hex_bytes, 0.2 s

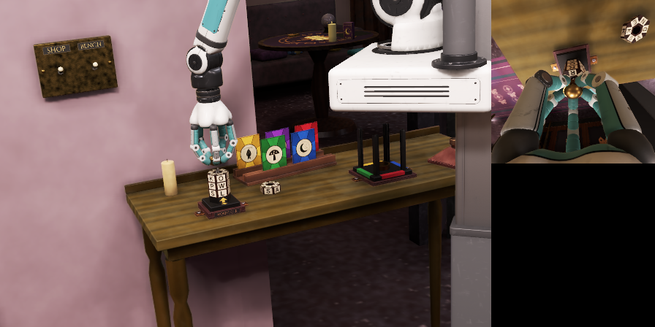R -119 491 1664, 0 100 0, 70 0 -71, 25, tips 0 -21 146, 19 -6 146, 12 16 146, -12 17 146, -19 -6 146. Base. Camera 632, -3 29 96, 100 9 0

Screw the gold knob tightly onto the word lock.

7FB830864800800800EF4800800800800800800800800800800800800800800800800800800
